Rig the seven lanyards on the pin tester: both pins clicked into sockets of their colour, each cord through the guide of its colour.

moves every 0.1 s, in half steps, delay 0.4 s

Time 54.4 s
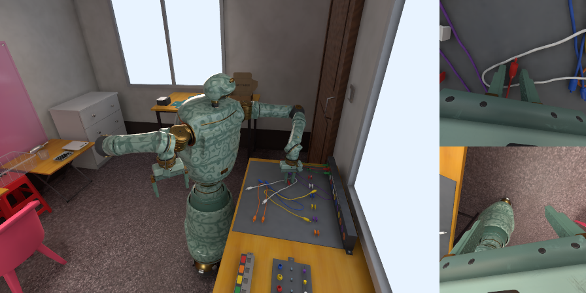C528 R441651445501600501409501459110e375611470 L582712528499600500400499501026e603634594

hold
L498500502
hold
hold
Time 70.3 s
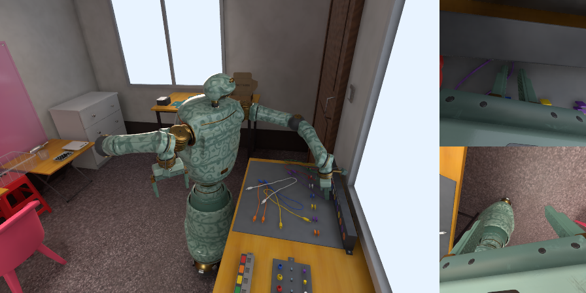C528 R441651445501600501409501459110e375611470 L622710491520598492464500407020e595637564

L500502502500500500480
hold
hold
hold
hold
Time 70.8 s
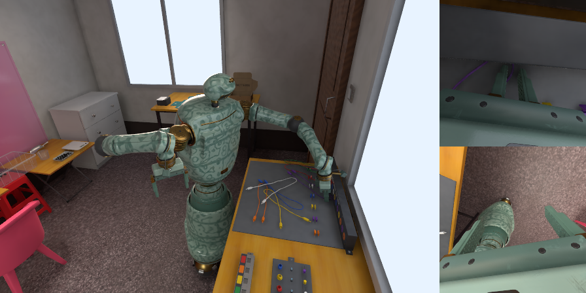C528 R441651445501600501409501459110e375611470 L621713491520598492464500407020e595638564

hold
L494472511
L489440523502500502500
L484416528
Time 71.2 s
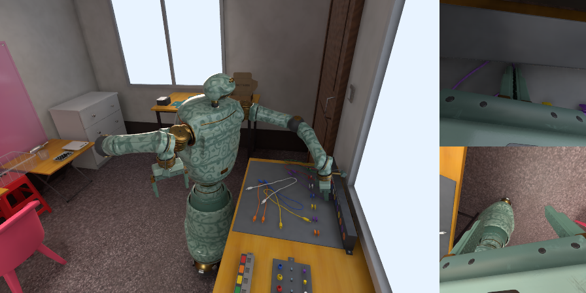C528 R441651445501600501409501459110e375611470 L621713491520598492463500407003e595638564

L481406534502500502500
L479396538502502500500
L476386543498504498500
L471372551495508493500e511424570
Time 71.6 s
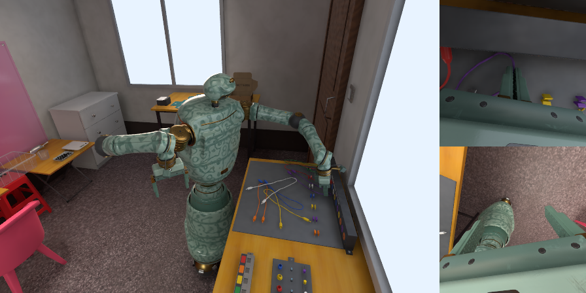C528 R441651445501600501409501459110e375611470 L620705494520598492463500407003e597635568

L468360558491514489500
L465354562490518485500
L465354562490518483500
L468358560490518483500
